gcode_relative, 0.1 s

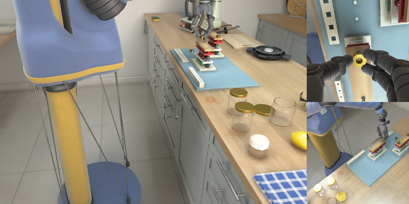R 732 45 1107, 1 -1 -100, 90 -44 1, 15, tips 0 -20 176, 15 18 178, -15 18 177. Base. Camera -205 -1273 1518, 37 79 -48, 91 -42 0

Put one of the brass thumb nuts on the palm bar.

G91 G1 X-0.5 Y0.3 Z-2.8 A0.0 B0.0 C0.0 S0.8
